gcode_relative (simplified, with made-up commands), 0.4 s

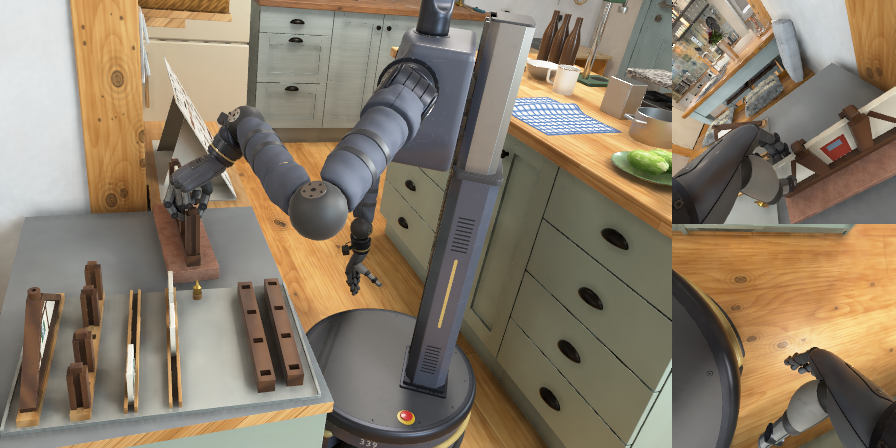R 121 -309 288, -65 17 -74, 69 -29 -67, 96, tips 15 -12 123, 21 106 124, 4 106 125, -13 107 122, -28 104 102. L 454 346 825, 2 1 -100, -81 -59 -2, 21, tips 15 -29 124, 24 -65 126, 7 -65 125, -10 -41 62, -22 -40 56. Base. Camera -10 1325 1413, 14 -87 -48, -97 -22 12

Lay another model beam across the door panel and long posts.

T2 G91 G1 X-10.9 Y9.7 Z58.4
T2 M100 (ring) 0.2 0.2 2.4
T2 M100 (little) 0.5 0.3 2.8
